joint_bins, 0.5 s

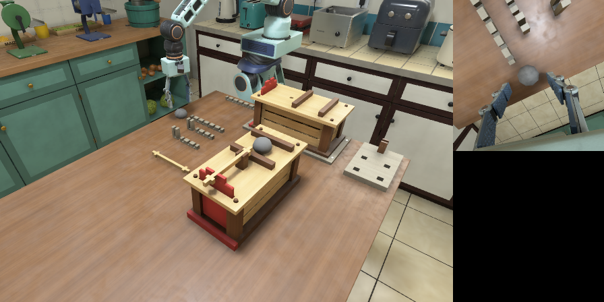R joints 97 58 -1 69 1 53 -85, -52 -617 80, 0 0 -100, -22 -97 0, 78. Torso joints 393. Base. Camera 787 -1334 625, -50 62 -60, 78 63 0

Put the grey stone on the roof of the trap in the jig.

128 134 128 125 128 125 127 144 128 128 128 128
